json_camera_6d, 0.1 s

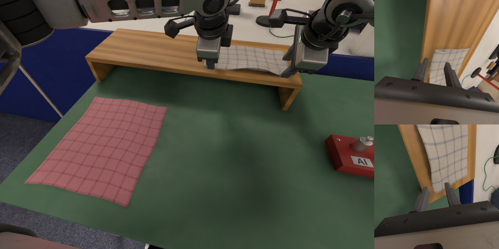R 263 -155 451, 9 14 99, 18 -98 12, 38. L 71 -187 480, 17 16 97, 19 -97 13, 38. Base. Head 11 51. Camera 390, 0 -63 -77
{"right": {"position": [0.263, -0.155, 0.451], "rotation": [-0.979, -0.169, 0.113, 0.183, -0.976, 0.120], "gripper": 0.038}, "left": {"position": [0.071, -0.187, 0.480], "rotation": [-0.967, -0.167, 0.194, 0.193, -0.973, 0.125], "gripper": 0.038}, "base": [0.000, 0.000, 0.000], "head": [0.184, 0.883]}

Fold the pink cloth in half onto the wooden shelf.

{"right": {"position": [0.242, -0.145, 0.423], "rotation": [-0.977, -0.177, 0.118, 0.194, -0.969, 0.154], "gripper": 0.038}, "left": {"position": [0.050, -0.179, 0.452], "rotation": [-0.967, -0.167, 0.192, 0.197, -0.968, 0.152], "gripper": 0.038}, "base": [0.000, 0.000, 0.000], "head": [0.183, 0.883]}
